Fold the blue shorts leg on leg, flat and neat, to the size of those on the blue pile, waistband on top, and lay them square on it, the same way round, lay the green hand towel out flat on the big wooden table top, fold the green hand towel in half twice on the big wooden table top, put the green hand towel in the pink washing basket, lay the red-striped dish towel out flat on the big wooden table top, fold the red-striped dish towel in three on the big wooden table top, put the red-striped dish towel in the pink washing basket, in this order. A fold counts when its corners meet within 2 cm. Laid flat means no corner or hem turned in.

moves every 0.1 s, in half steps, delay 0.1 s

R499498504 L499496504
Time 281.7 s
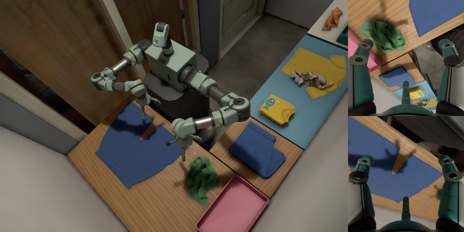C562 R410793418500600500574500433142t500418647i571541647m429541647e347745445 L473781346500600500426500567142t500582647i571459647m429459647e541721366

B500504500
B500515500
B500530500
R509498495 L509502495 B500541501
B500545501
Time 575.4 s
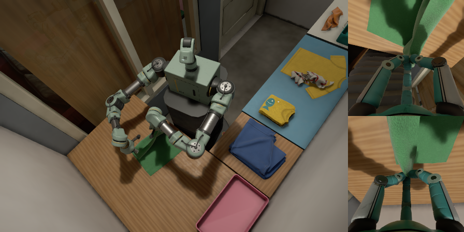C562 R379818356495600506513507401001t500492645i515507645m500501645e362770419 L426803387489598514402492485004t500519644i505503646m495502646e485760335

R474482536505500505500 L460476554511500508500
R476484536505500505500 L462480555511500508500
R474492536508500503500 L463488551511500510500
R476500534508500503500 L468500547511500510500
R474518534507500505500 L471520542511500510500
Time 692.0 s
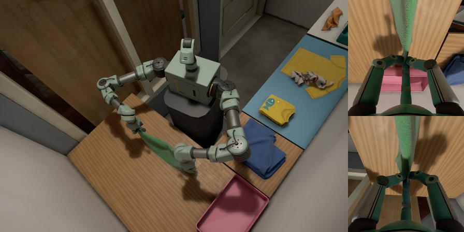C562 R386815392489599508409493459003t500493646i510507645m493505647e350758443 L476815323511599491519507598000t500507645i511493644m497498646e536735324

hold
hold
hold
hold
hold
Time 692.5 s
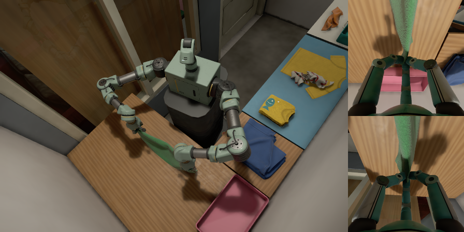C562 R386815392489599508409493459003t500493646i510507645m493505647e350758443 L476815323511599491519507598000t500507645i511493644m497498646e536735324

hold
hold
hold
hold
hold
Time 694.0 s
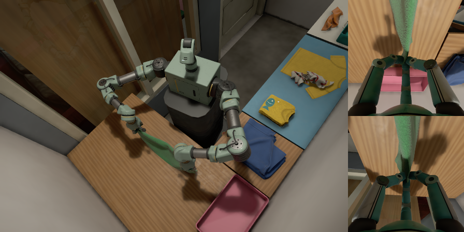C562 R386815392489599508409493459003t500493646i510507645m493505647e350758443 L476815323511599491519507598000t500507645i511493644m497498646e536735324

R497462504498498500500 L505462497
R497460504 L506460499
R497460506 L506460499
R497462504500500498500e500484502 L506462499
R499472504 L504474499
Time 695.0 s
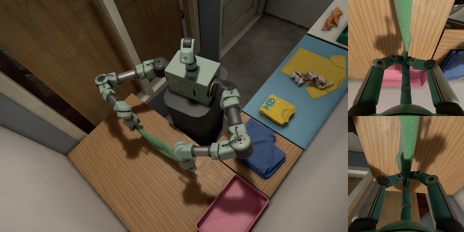C562 R385805393490599508409494459003t500493646i510507645m493505647e350752445 L477805322511599491519507598000t500507645i511493644m497498646e539729326

hold
hold
hold
hold
hold
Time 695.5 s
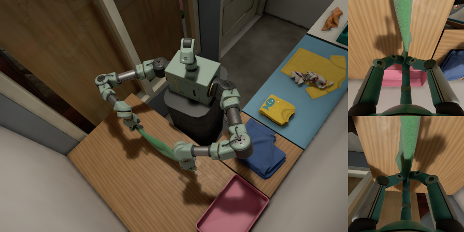C562 R385805393490599508409494459003t500493646i510507645m493505647e350751445 L477805322511599491519507598000t500507645i511493644m497498646e538729326

hold
hold
hold
hold
hold
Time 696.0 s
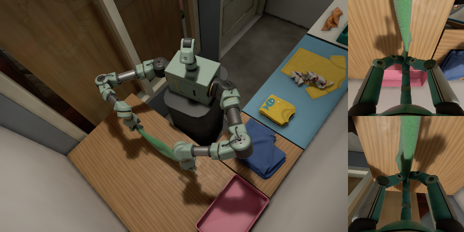C562 R385805393490599508409494458003t500493646i510507645m493505647e350751445 L477805322511599491519507598000t500507645i511493644m497498646e538729326

hold
hold
hold
hold
hold
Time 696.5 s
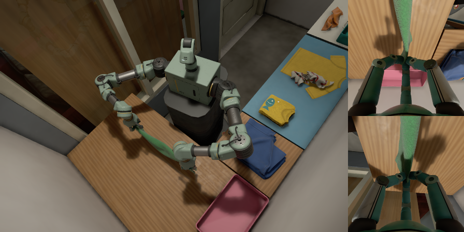C562 R385805393490599508409494458003t500493646i510507645m493505647e350752445 L477805322511599491519507598000t500507645i511493644m497498646e538729326

R498504498 L500504500
R497512495 L499510496
R493522491 L495522491
R490530488 L490528486
R485536483500500502500 L487536484
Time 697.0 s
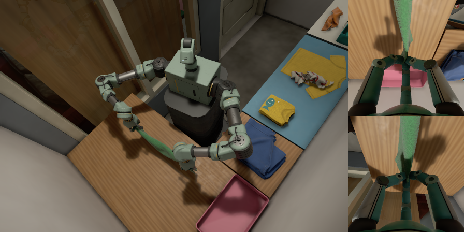C562 R384808392490599508409494458003t500493646i510507645m493505647e350754444 L476808321511599491519507598000t500507645i511493644m497498646e537731325

R481540479 L483540479500500502500
R480540474 L482542477
R478540472 L480540472
R476538472 L479538470
R477536470e509544483 L477538468
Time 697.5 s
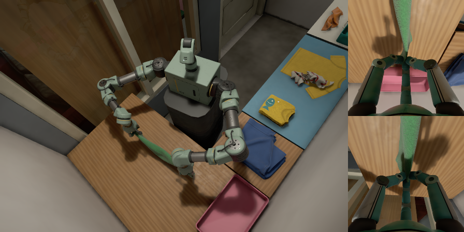C562 R379817386489599508409493458003t500493646i510507645m493505647e351761442 L472817315510599491519507598000t500507645i511493644m497498646e532737323

R475536467 L475536467
R475536467 L475536467
R475536467 L475534467
R477534468 L475536467
R477534468 L475536469
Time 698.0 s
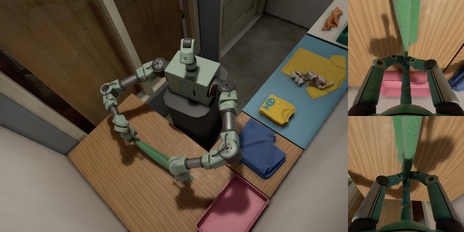C562 R374826379489599508409494458003t500493646i510507645m493505647e353769438 L466825308510599491519507598000t500507645i511493644m497498646e525743323

R475536467 L475536469
R477536468 L475536469
R477538470 L477536468
R477536470 L477538468
R475536469 L477536468
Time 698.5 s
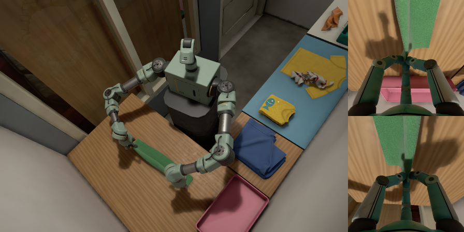C562 R368834371489599508409494459003t500493646i510507645m493505647e356776434 L460834300510599491519507598000t500507645i511493644m497498646e517750323

R477536468 L477538470
R477536468 L477536470
R477536470 L477538470
R477538470 L476536472
R480534472 L478534474
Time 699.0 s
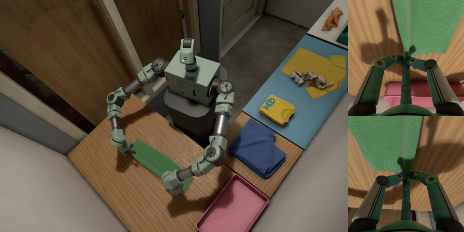C562 R362843364489599508409494459003t500493646i510507645m493505647e360782429 L455843293510599491519507598000t500507645i511493644m497498646e508759325

R484530477 L482530477
R487522482 L487524482
R490516488 L492516488
L497508495
R500502498
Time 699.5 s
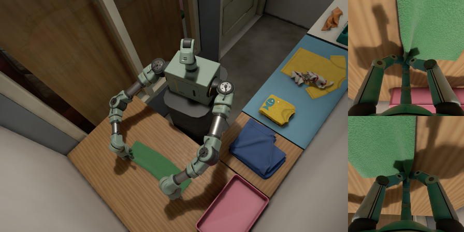C562 R359849359489599508409493458003t500493646i510507645m493505647e363785425 L451849288510599491519507598000t500507645i511493644m497498646e502764328

hold
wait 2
Rt500525482i471482475m533480470 L502496500t500478485i473517478m530518470
R500494500t500513490i482488485m521487482 Lt500490492i483511488m518511483
Rt500487499i505502498m494503497 L500494500t500515500i506498499m490495497
R500492500t500473501i523513501m474514500 L500494500t500526502i523488502m475485500
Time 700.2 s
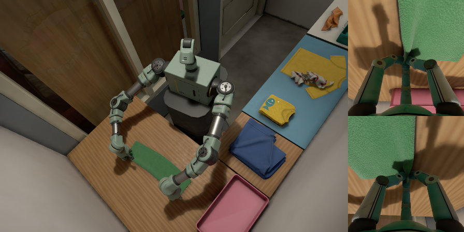C562 R358849359489599508409493458004t500492646i511507645m492504647e363785425 L450849288510599491519507598001t500508644i511493644m496499646e501764328

R500492500t500466502i527515502m470518501 Lt500532503i527485503m468480501
Rt500474501i524514502m474515501 L502494500t500524502i523487503m471482502
R500494498t500489500i510506501m488507500 L502494500t500512500i510494500m485491500
Rm497502500 L502494500i502499500m495497500
R500494498t500501500 L502494500
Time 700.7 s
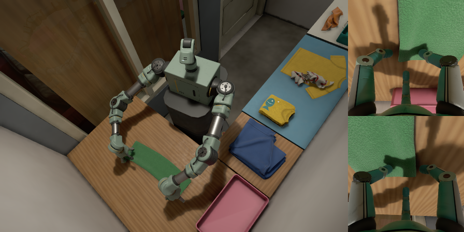C562 R358849358489599508409493458069t500458647i537521647m464521646e363784424 L450849288510599491519507598068t500541647i537479647m464479646e500764328

R500494500 L500494500
R500492500 L500494500
L500494500
R500492500 L502494500
L502494500
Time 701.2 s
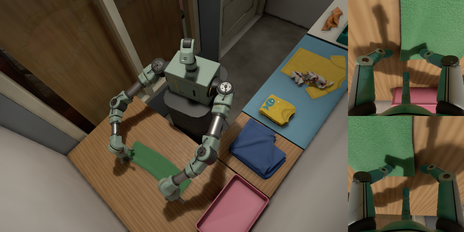C562 R358848358489599508409493458068t500458647i536521647m464521647e363784424 L450848287510599491519507598067t500542646i536479647m464479646e500764328

hold
R502496500
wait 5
L503496505
hold
hold
hold
R501486506500494500500e502504498 L503486505498498502500t500504500i504498500m496498500
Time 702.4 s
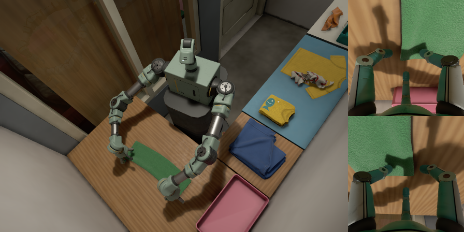C562 R357848358489599508409493458068t500458647i536521647m464521647e363784424 L449848287510599491519507598067t500542646i536479647m464479646e500764328

R498474510500488498500 L503474507497496504500t500507500i506496500m494497500
R497454518499480496500 L501456508495492505500t500506500m495497500
R494444523499476496500 L498444512495488505500
R493440527499468496500 L495442517495486507500
R490450533501464494500 L492452521497484508500i501500500
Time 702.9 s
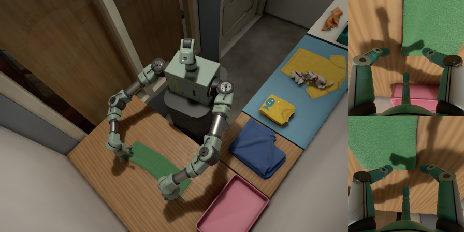C562 R356841360490599506415495448068t500458647i536521647m464521647e360781429 L449840288508599489514510599080t500548646i541476647m459476646e504757326

R490462537501460494500 L490468523499484508500
R489472539501458496500 L486478524499484506500
R489480539501458496500 L485484528501484506500
R489482541501460496500 L483486532501484506500
R489484541501460496500 L480488535501486506500
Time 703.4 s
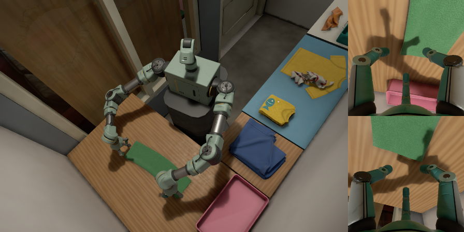C562 R354834368492600503435497424068t500458647i536521647m464521647e355778438 L445835293504599488501512599080t500548646i542476647m459476646e506754326

R489484543500460498500 L478490537501486506500
R489486543500458498500 L475490540501486506500
R489486543501458496500 L475490542501484506500
R489488543501458496500 L472490544499484506500
R488488545501460496500e494508537 L470492548499486506500
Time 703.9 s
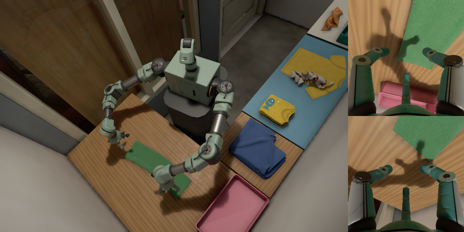C562 R351831377494600501461499408068t500458647i536521647m464521647e352778448 L440833301501599489489511599080t500548646i542476647m459476646e504753326

R488490545500460498500 L465492551501486508500
R488488547500460498500 L464492555501486508500
R488490547501458496500 L462494556501484508500e474514508
R488490549501458496500 L461494560501484506500
R488492549501460496500 L459496562501484506500
